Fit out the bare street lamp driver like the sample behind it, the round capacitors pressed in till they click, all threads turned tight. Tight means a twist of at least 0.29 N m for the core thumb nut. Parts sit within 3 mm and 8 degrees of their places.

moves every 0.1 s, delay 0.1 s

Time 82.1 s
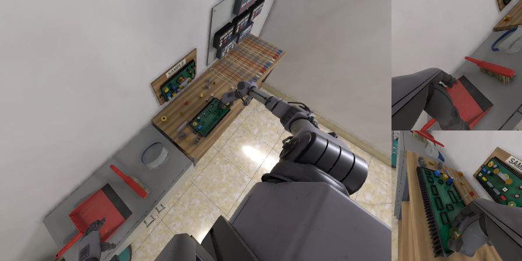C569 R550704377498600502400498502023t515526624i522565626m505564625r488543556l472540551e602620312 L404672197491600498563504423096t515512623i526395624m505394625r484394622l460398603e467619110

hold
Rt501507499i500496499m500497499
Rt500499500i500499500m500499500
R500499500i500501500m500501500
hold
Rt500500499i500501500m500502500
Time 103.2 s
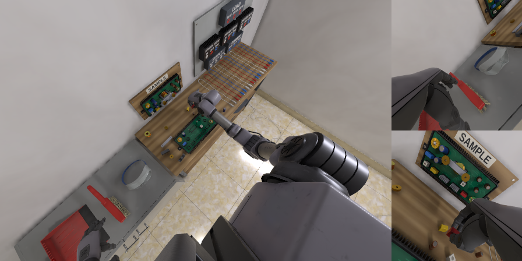C568 R497689371493599509423489563007t515536623i521558625m505558625r488542556l472539551e570647288 L406673199491600499563505423096t515512623i526395624m505394625r484394622l460398603e468620110

hold
hold
R501500501501500499500
hold
R500500500500500500500
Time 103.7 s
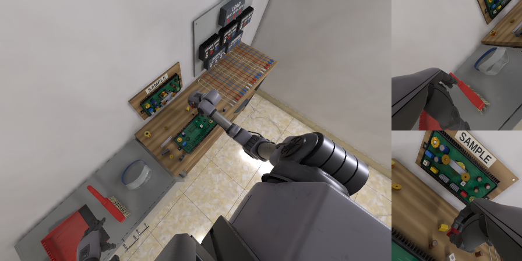C568 R496690369494599509423489563007t515536623i521558625m505558625r488542556l472539551e570647288 L405673198491600499563504422096t515512623i526395624m505394625r484394622l460398603e468620110

hold
hold
hold
R502501498
R510503487502500501500
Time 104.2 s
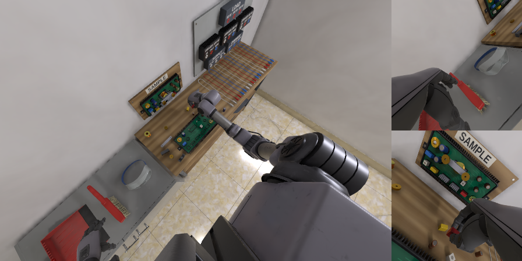C568 R496690369493599509423489563007t515536623i521558625m505558625r488542556l472539551e570647288 L405673197491600499563504422096t515512623i526395624m505394625r484394622l460398603e468620110

R521507473504499502500
R533512458507499503500
R539514450508499504500
R541514446508498504500
R538513450508498504500
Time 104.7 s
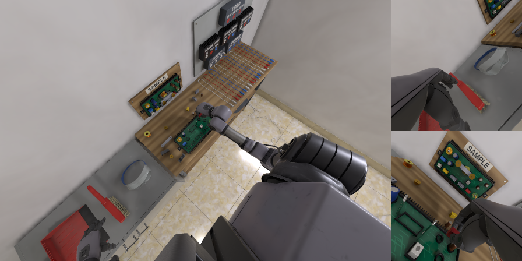C568 R510694352489598519423480560007t515536623i521558625m505558625r488542556l472539551e588647273 L405673197491600499563504422096t515512623i526395624m505394625r484394622l460398603e468620110

R529514462506499504500
R518513476
R507508491501500501500
R502503498t503524490m500488494r500501500l500501500
hold
